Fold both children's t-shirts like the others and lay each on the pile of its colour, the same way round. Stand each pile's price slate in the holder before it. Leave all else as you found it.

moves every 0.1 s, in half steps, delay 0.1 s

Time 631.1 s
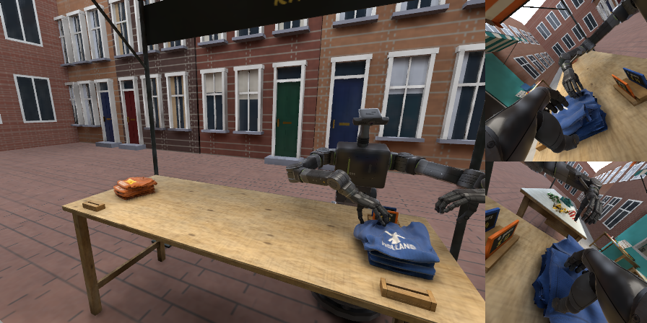C513 R639616466521597486580474446067t515506625i521588626m504588625r488589621l473587610e575587553 L691595439459590515585543471060t515491624i521416625m504416625r488415622l472413610e760579490

hold
Rt500499500
hold
Rt500498500
Rt500503500i500497500m500496500r500496500l499500499
hold
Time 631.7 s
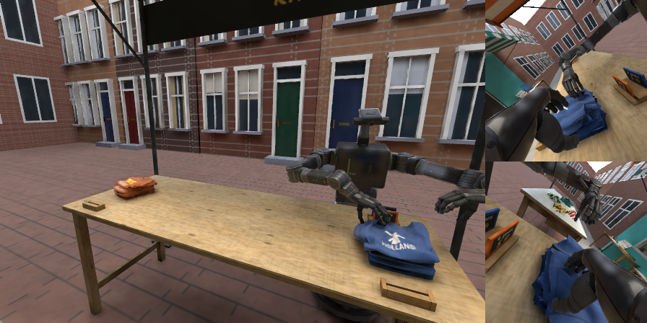C513 R639616466521597486580474446065t515506624i521586626m504586625r488587621l473585610e575587553 L691595439459590515585543471060t515491624i521416625m504416625r488415622l472413610e760579490

Rm500497500
Rt500505500r500495500l499499499
Rt500512500i500496500m500498500l499499499
R500498502t501519498i500493499m500496499r500496500l499500498
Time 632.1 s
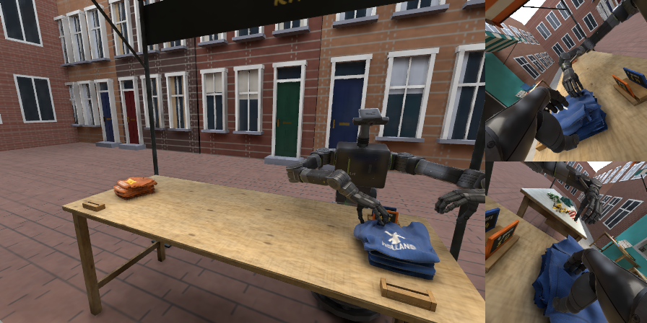C513 R639616466521597486580474445060t515509624i521584626m504584625r488582621l473581611e575587553 L691595439459590515585543471060t515491624i521416625m504416625r488415622l472413610e760579490

Rt501519498i500492499m500495499r500497500l499501498
Rt501516497i500491499m500492499r500494500l499497498
Rt500511498i500491499m500491500r500492500l500494499
Rt500508499i500492499m500492500r500492500l500493500
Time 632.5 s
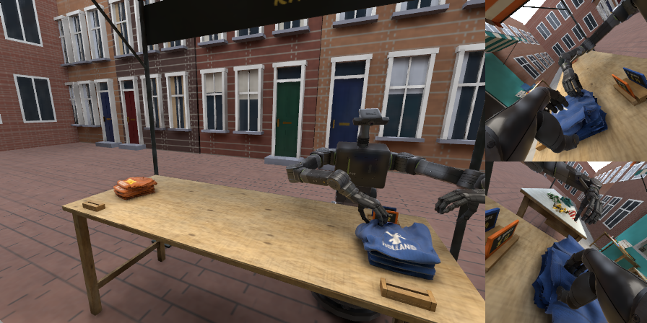C513 R639617465521597486580474446029t516530622i521573625m504575624r488576621l472578609e575588553 L691595439459590515585543471060t515490624i521416625m504416625r488415622l472413610e760579490

Rt500507499i500493499m500493500r500493500l500493500
Rt500506499i500494499m500494499r500494500l500494500
Rt500505499i500495500m500494500r500494500l500494500
Rt500505499i500495500m500495500r500495500l500495500
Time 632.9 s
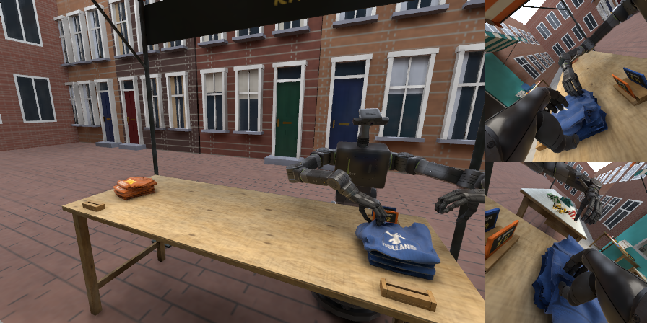C513 R639616465521597485580474446012t516538621i521565624m504566624r488567621l472569609e575588553 L691595439459590515585543471060t515491624i521416625m504416625r488415622l472413610e761579490

Ri500496500m500496500r500496500l500496500
Rt500504499i500496499m500496499r500496500l500496500
Rt500504499i500496499m500496499r500496500l500496500
Rm500497500
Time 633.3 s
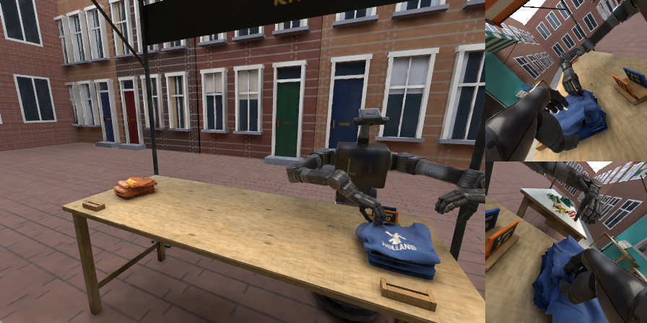C513 R639616466521597485580474446003t516542620i521560623m504561623r488562621l472564609e575588553 L691595439459590515585543471060t515490624i521416625m504416625r488415622l472413610e760579490

Rt500503500i500497500m500498500r500498500l500498500
Rt500503500m500498500r500498500l500498500
Ri500497500m500498500r500498500
Rt500504499i500496499m500497500r500497500l500497500
Rt500505499m500497500
Ri500495499r500498500l500498500
Rt501506498m500497499r500498500l501498500
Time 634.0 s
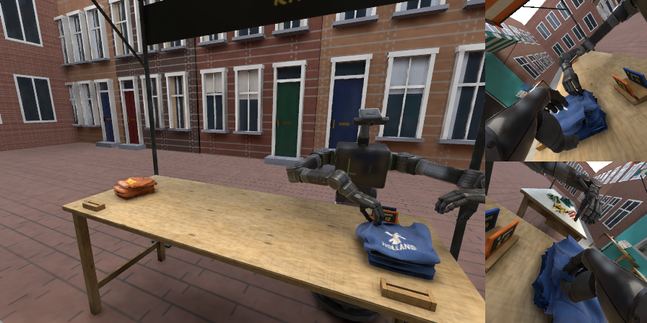C513 R639616465521597485580474446000t516543621i521559624m504559624r488557621l472559609e575588553 L691595439459590515585543471060t515491624i521416625m504416625r488415622l472413610e760579490

Ri500494499m500496499
Rt501507498r500498500l500498500
Ri499493498
Rm500496499r500498500l500498500
R497498504t500508497i499492498
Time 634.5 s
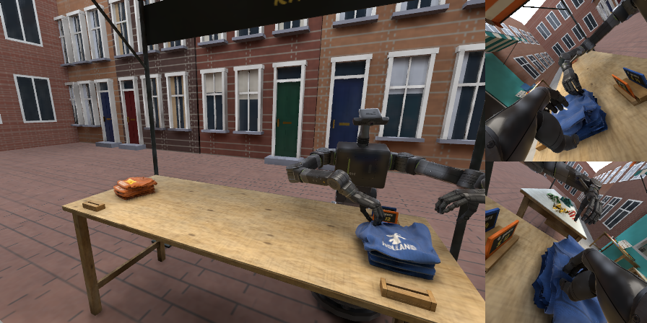C513 R639616466521597485580474446000t516543622i520559625m504557625r488555622l472557609e575588553 L691595439459590515585543471060t515491624i521416625m504416625r488415622l472413610e760579490

Rr500498500
Rt501509497l500499500
Ri500492497m500496498l500499500
Rr500499500
Rt501510496i500491497m500495498l500499500
R499496504
R502490502r500499500
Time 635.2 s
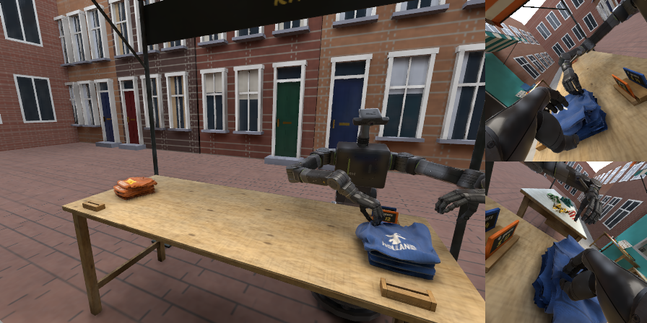C513 R639616466521597486580474446000t516543622i521559625m504556625r488553622l472555609e575588553 L691595439459590515585543471060t515490624i521416625m504416625r488415622l472413610e760579490

R502482498502500502500
R505474495
R507470495502500502500
R511470493502500502500
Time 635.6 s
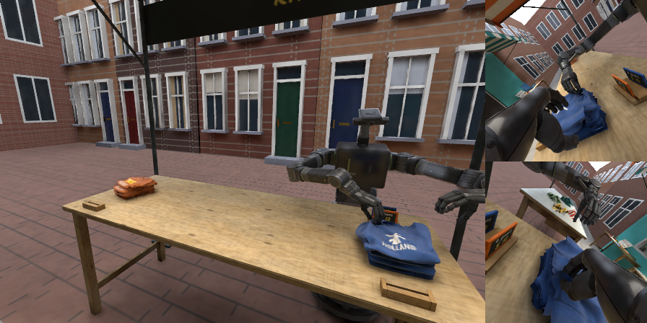C513 R640612465520597487580476445000t516543622i521559625m504556625r488553622l472555609e576585551 L691595439459590515585543471060t515490624i521416625m504416625r488415622l472413610e760579490

R509466491501500504500
R512466488501502504500
R512466486501504504500
R512468484503504505500
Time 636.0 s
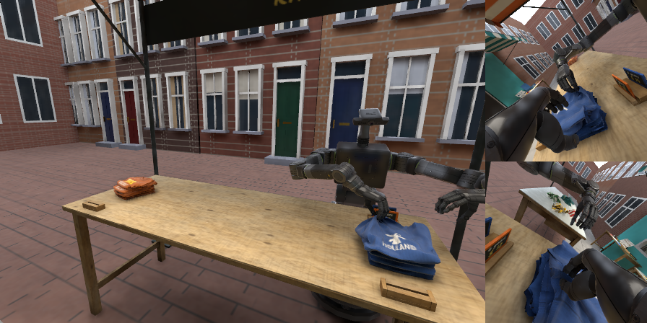C513 R642607462518598488580478444000t516543622i521559625m504556625r488553622l472555609e580580547 L691595439459590515585543471060t515490624i521416625m504416625r488415622l472413610e760579490

R515468482
R515468480502502502500
R513468480501504504500
R511470481501506504500
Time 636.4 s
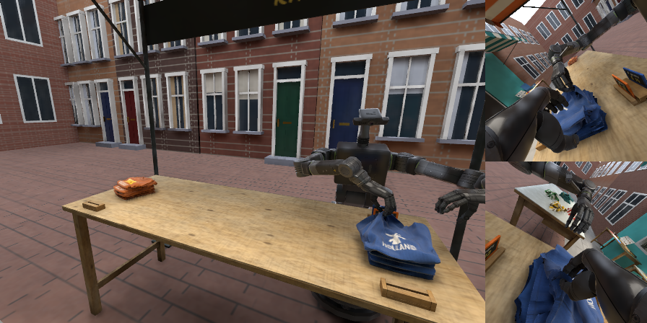C513 R645600457515598490579482442000t516543622i521559625m504556625r488553622l472555609e585575543 L691595439459590515585543471060t515490624i521416625m504416625r488415622l472413610e760579490

R510472483501506504500
R508474483502508502500
R508474485502508502500
R506478487502506502500e524476487
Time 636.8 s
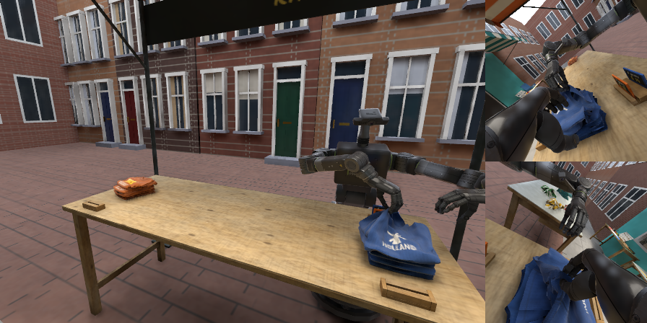C513 R647596454512599490577484438000t516543622i521559625m504556625r488553622l472555609e590571540 L691595439459590515585543471060t515491624i521416625m504416625r488415622l472413610e761579490

R505482491502504502500
R503488494
R500494500
hold
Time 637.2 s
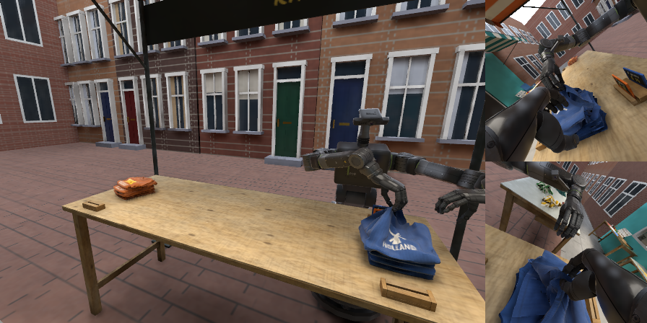C513 R648593451511599491576486436000t516543622i521559625m504556625r488553622l472555609e593568538 L691595439459590515585543471060t515491624i521416625m504416625r488415622l472413610e761579490

hold
hold
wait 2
R502492498500502500500
R507488493
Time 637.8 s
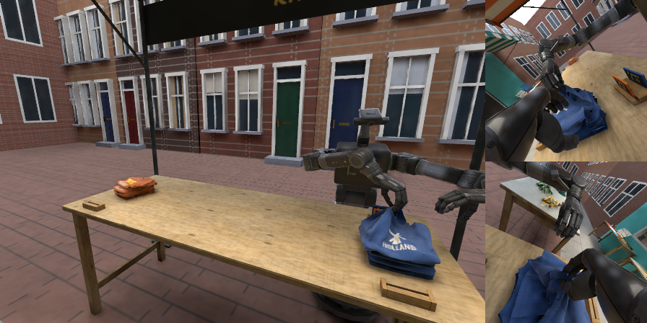C513 R648593451511599491575486436000t516543622i521559625m504556625r488553622l472555609e593568538 L691595439459590515585543471060t515490624i521416625m504416625r488415622l472413610e761579490

R514482488498504500500
R516482486
R518482484498504500500
R521486483500504500500
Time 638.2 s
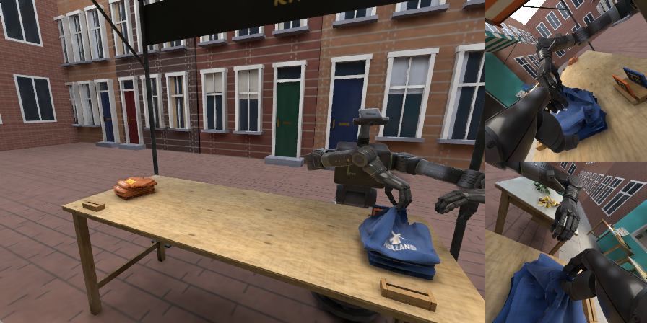C513 R650590448511599490574486435000t516543622i521559625m504556625r488553622l472555609e598565536 L691595439459590515585543471060t515491624i521416625m504416625r488415622l472413610e761579490

R521488481500504502500
R521492483498504502500
R522494485498504500500
R522494485500504500500e540486491
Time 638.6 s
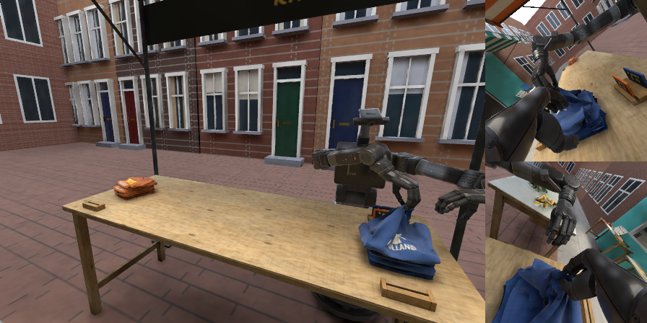C513 R656588443510599490572486432000t516543622i521559625m504556625r488553622l472555609e606564533 L691595439459590515585543471060t515490624i521416625m504416625r488415622l472413610e761579490

R520494487500504500500e538482491
R516496490e531486494
R508498497
hold
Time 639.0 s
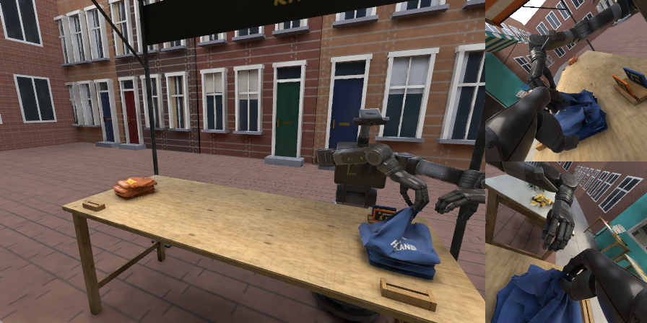C513 R659588440510599490571486431000t516543622i521559625m504556625r488553622l472555609e611561532 L692595439459590515585543471060t515491624i521416625m504416625r488415622l472413610e761579490

hold
hold
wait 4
R499500504
R499504506
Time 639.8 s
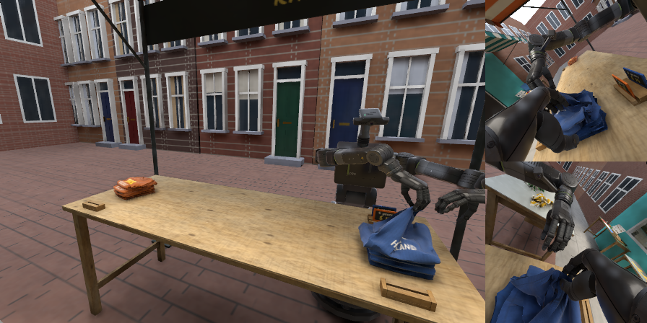C513 R659588441510599490571486431000t516543622i521559625m504556625r488553622l472555609e611561532 L691595439459590515585543471060t515491624i521416625m504416625r488415622l472413610e760579490

R499508508
R499510508
R499510508500498500500
R501510508
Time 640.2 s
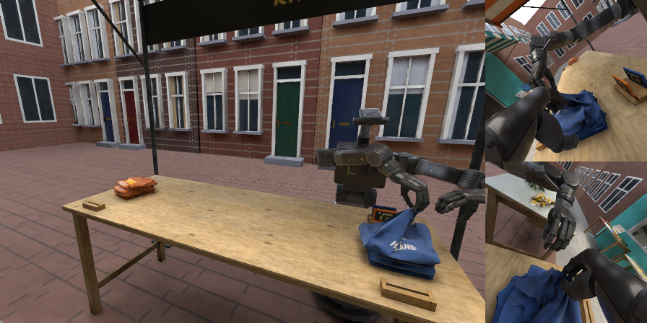C513 R659590441510599490571486431000t516543622i521559625m504556625r488553622l472555609e609562532 L691595439459590515585543471060t515491624i521416625m504416625r488415622l472413610e760579490

R501508508500498498500
R499508508e496500501
R499508510500498500500e496500501
R499508510
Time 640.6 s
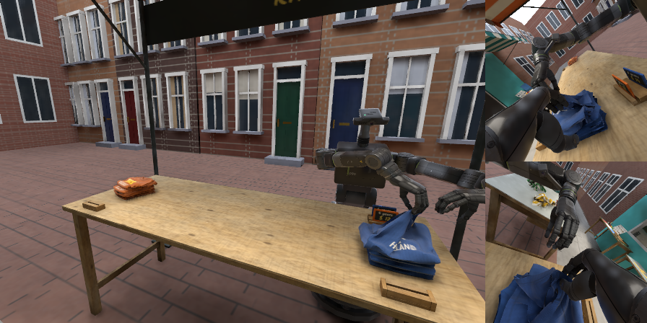C513 R659592442510599490572486432000t516543622i521559625m504556625r488553622l472555609e607562533 L691595439459590515585543471060t515490624i521416625m504416625r488415622l472413610e760579490

R499508510500498500500
R499508510
R499508510500498498500
R499508510
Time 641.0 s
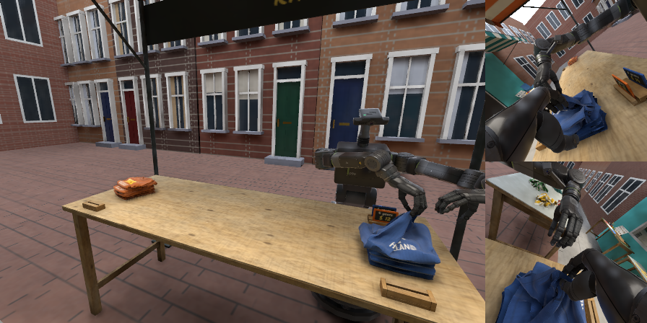C513 R659595444510599490573486433000t516543622i521559625m504556625r488553622l472555609e605564533 L691595439459590515585543471060t515491624i521416625m504416625r488415622l472413610e760579490

R497506510500498498500
R497506510498496500500
R496508512
R496506512
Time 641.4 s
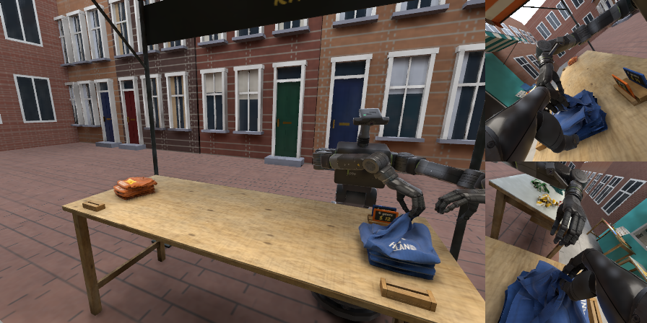C513 R659596445511599490574485435000t516543622i521559625m504556625r488553622l472555609e603566534 L691595439459590515585543471060t515490624i521416625m504416625r488415622l472413610e760579490

R494506511500498498500
R493506509498496498500
R492506511
R492506511
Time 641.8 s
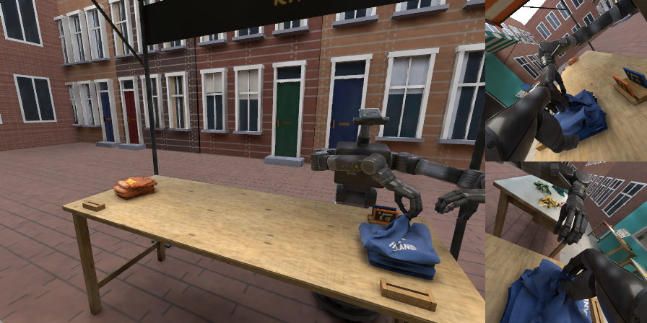C513 R658598446512599490575484436000t516543622i521559625m504556625r488553622l472555609e600567535 L691595439459590515585543471060t515491624i521416625m504416625r488415622l472413610e760579490

R492504511500498498500
R492506511500496498500
R492504511498496498500
R492506511
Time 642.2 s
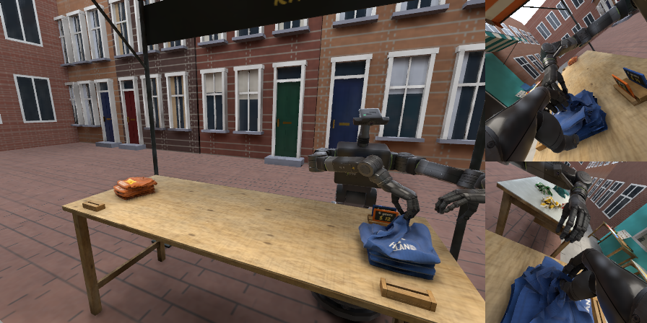C513 R657600448513599490576483437000t516543622i521559625m504556625r488553622l472555609e598569536 L691595439459590515585543471060t515490624i521416625m504416625r488415622l472413610e760579490

R492504511498498498500
R492506511
R493504509498496498500
R493504509
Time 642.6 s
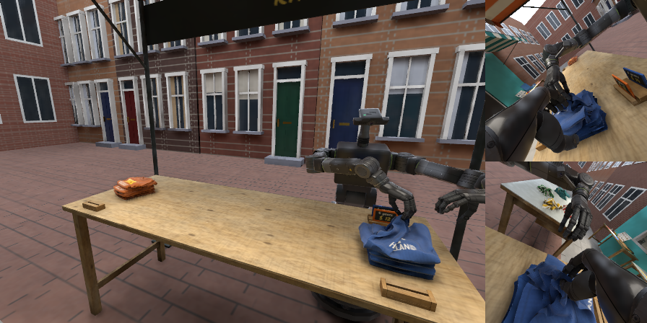C513 R655602449515598489577482439000t516543622i521559625m504556625r488553622l472555609e595571537 L691595439459590515585543471060t515490624i521416625m504416625r488415622l472413610e760579490

R492504511498498498500
R492504511496498497500
R492504511496496497500
R490504511498496498500
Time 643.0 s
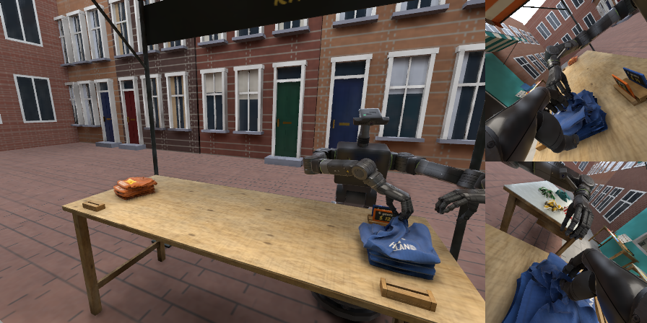C513 R654603451517598487578479441000t516543622i521559625m504556625r488553622l472555609e592573539 L691595439459590515585543471060t515491624i521416625m504416625r488415622l472413610e760579490

R490506511499498496500
R492506511499498496500
R492504511498498498500
R490502511498498498500
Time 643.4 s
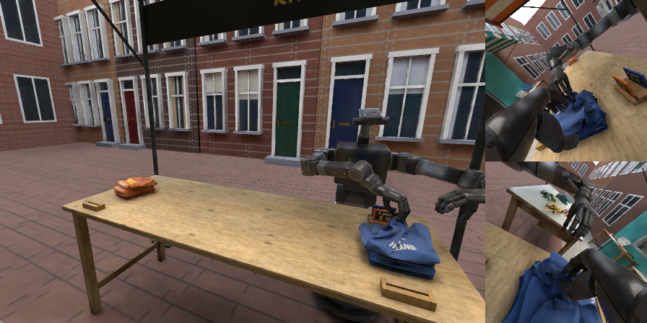C513 R653604452519597487578477442000t516543622i521559625m504556625r488553622l472555609e590575540 L691595439459590515585543471060t515491624i521416625m504416625r488415622l472413610e760579490

R490504511496498497500
R490504511497496495500
R490504511e491504505
R492504511498498498500
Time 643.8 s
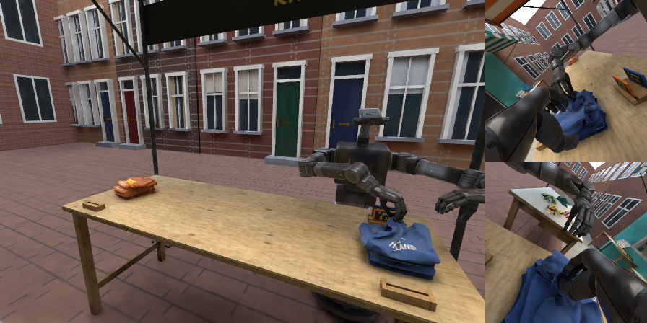C513 R651605454521597485579474445000t516543622i521559625m504556625r488553622l472555609e587577542 L691595439459590515585543471060t515491624i521416625m504416625r488415622l472413610e760579490

R493504509498498498500
R490504511498498498500
R490504511498498498500
R490504511499496496500
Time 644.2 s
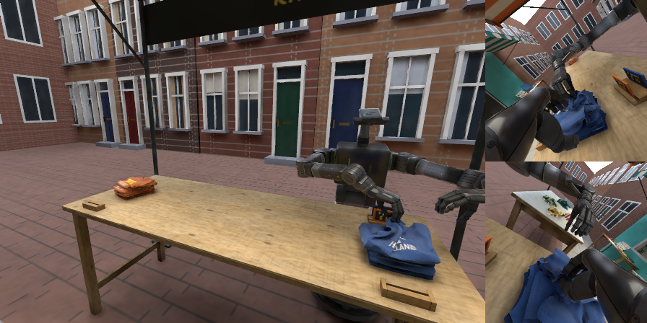C513 R649607456523596484580472446000t516543622i521559625m504556625r488553622l472555609e584578543 L691595439459590515585543471060t515491624i521416625m504416625r488415622l472413610e760579490

R491504509499496496500
R491504509498498498500
R492504511496498497500
R490504511497498495500
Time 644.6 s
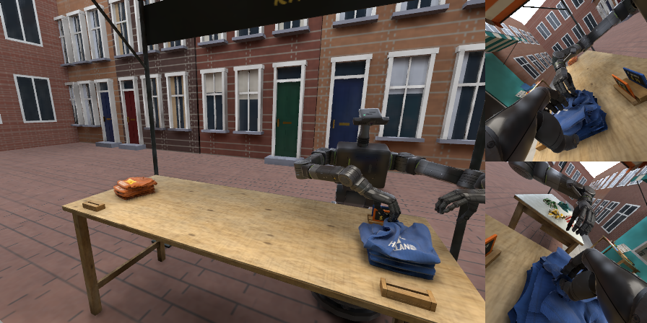C513 R648608457525595484580470448000t516543622i521559625m504556625r488553622l472555609e583581545 L691595439459590515585543471060t515491624i521416625m504416625r488415622l472413610e760579490

R490504511499498496500
R491504509498498498500
R492504511498498498500
R492504511497498495500
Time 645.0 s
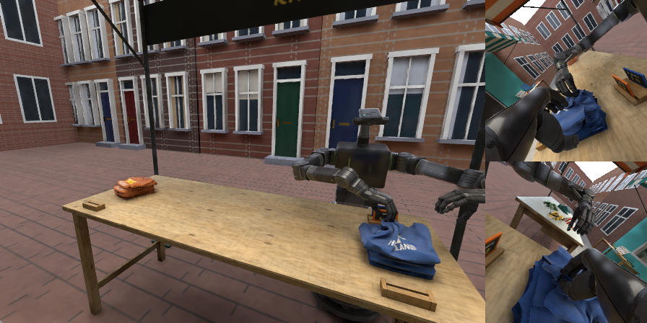C513 R646609458527595483580468450000t516543622i521559625m504556625r488553622l472555609e581583547 L691595439459590515585543471060t515490624i521416625m504416625r488415622l472413610e760579490

R490504511
R489504509499498496500
R491502509
R490504511499498496500
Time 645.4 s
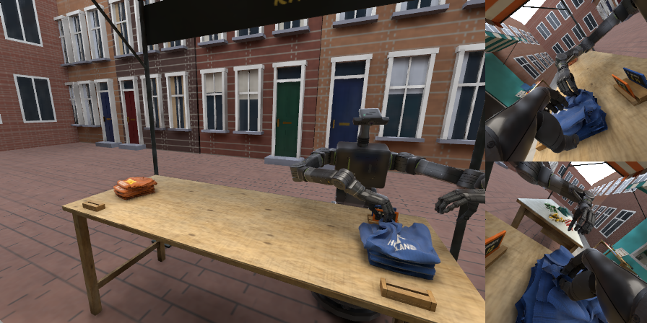C513 R644611460530594482580465451000t516543622i521559625m504556625r488553622l472555609e579585549 L691595439459590515585543471060t515490624i521416625m504416625r488415622l472413610e760579490

R492504511496498497500
R490506511496498497500
R491504509499498496500
R491504509499498496500
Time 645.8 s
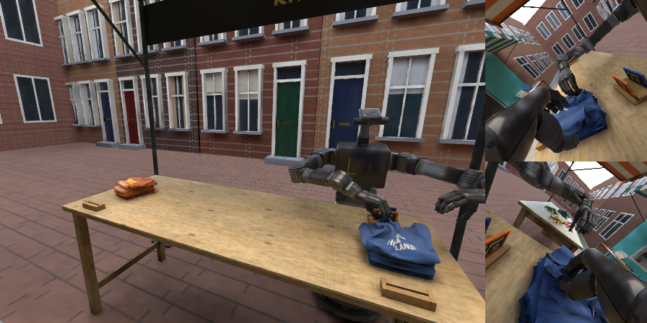C513 R643612461532593481580462453000t516543622i521559625m504556625r488553622l472555609e577588551 L691595439459590515585543471060t515491624i521416625m504416625r488415622l472413610e760579490

R491504509498498498500
R490504511498498498500
R490504511497498495500
R491504509497498495500
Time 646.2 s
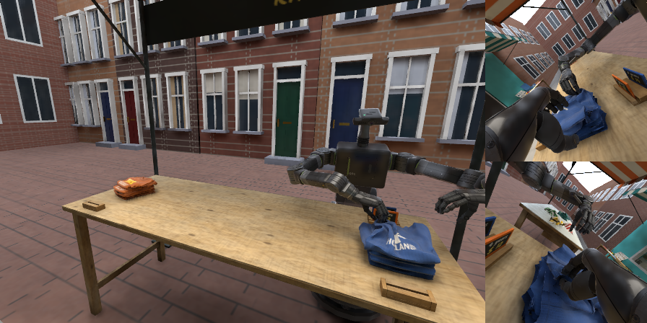C513 R641613463535592480579460454000t516543622i521559625m504556625r488553622l472555609e576590553 L691595439459590515585543471060t515490624i521416625m504416625r488415622l472413610e760579490

R491504509499498496500
R491504509498498498500
R490504511499498496500
R491502509499498496500
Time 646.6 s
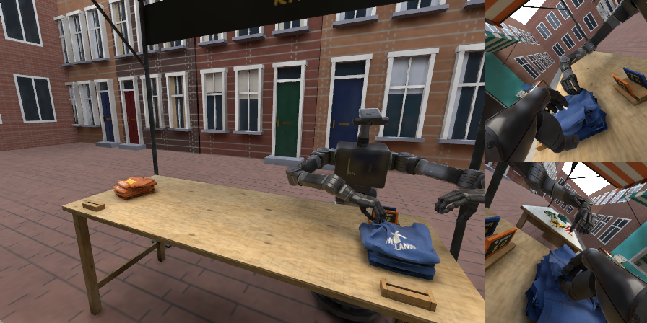C513 R639614464538590479579457456000t516543622i521559625m504556625r488553622l472555609e575593554 L691595439459590515585543471060t515491624i521416625m504416625r488415622l472413610e760579490

R493502507498498498500
hold
hold
hold
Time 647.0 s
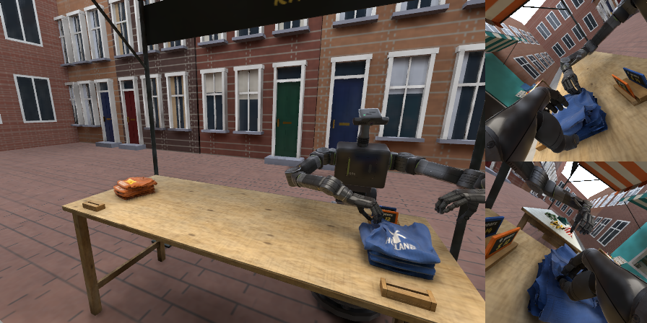C513 R639615465539590479579456457000t516543622i521559625m504556625r488553622l472555609e574594555 L691595439459590515585543471060t515490624i521416625m504416625r488415622l472413610e760579490

hold
R495498505498498498500
R491498509499498496500
R486502512497498494500
R486502512497496494500e492510511
R484504512497496494500
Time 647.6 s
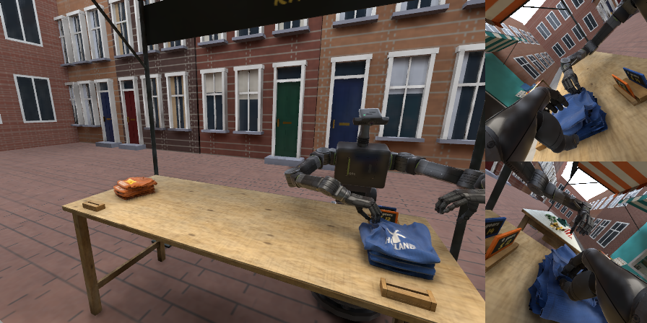C513 R637616466542588478578452460000t516543622i521559626m504556625r488553622l472555609e573596557 L691595439459590515585543471060t515491624i521416625m504416625r488415622l472413610e760579490

R484504510497498494500
R486506510495498491500
R490506511497498494500
R491504509t500505498i500493498m501498499r500502500l500502500
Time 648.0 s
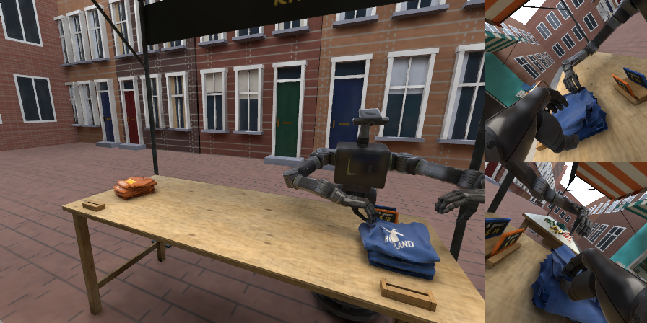C513 R635617468547585477576448462000t516543622i521559626m504556625r488553622l472555609e572599559 L691595439459590515585543471060t515491624i521416625m504416625r488415622l472413610e761580490

R491502507t499497501i500498499m500501500r500505500l500505500
R489502507t499486502i500506500m500508500r500511500l499511500
R489502509t499490502i500502500m500504500r500506500l500506500
R487500508t499487501i500508500m500508500r500509500l500508500
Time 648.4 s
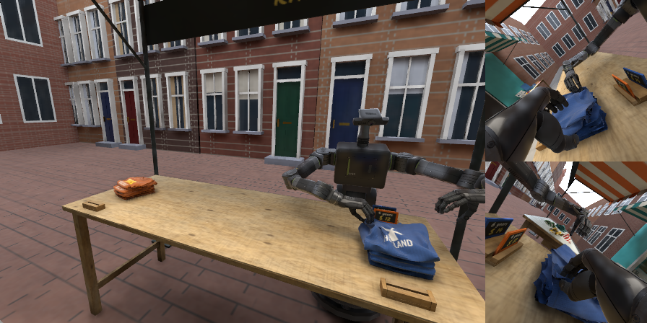C513 R632618469547585477576447462013t515534624i521562625m504562625r488561622l472563609e571599561 L691595439459590515585543471060t515491624i521416625m504416625r488415622l472413610e761580490

R489500509t500496500i500502500m500502500r500503500l501503500
R487498508t500493500i500507500m500507500r500508500l500508500
R487498508t500498500i500502500m500502500r500502500l500503500
R484496510t500493500i500507500m500507500r500507500l500507500
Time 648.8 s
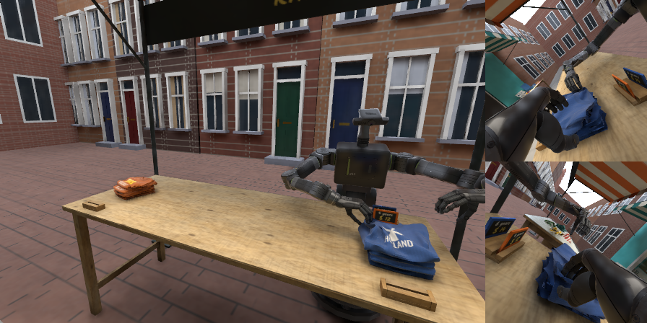C513 R630618470547585477576447462026t515527624i521567625m504568625r488568622l472570610e570600562 L691595439459590515585543471060t515491624i521416625m504416625r488415622l472413610e760580490

R482494510t500497500i500502500m500502500r500502500l500502500
R482490512t500493500i500507500m500507500r500507500l500507500
R482484512t500497500i500502500m500502500r500502500l500503500
R480472513503504506500t500493500i500507500m500507500r500507500l500507500
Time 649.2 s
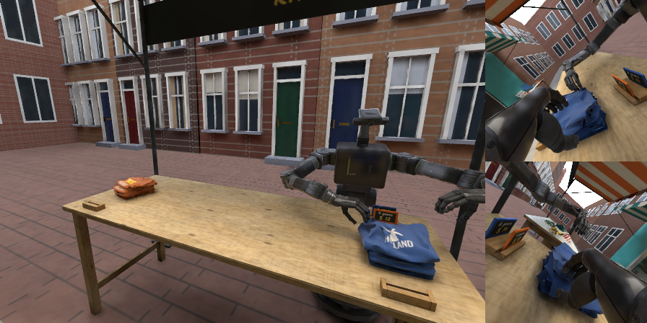C513 R626616472547585477576448462037t515521624i521573625m504573625r488574622l472576610e568599564 L691595439459590515585543471060t515490624i521416625m504416625r488415622l472413610e760580490

R480458515506508513500t500498500i500502500m500502500r500502500l500502500e478454511
R482446516508512517500t500493500i500507500m500507500r500507500l500507500
R484438516510512518500t500491500i500508500m500508500r500508500l501508500
R490434511510512516500
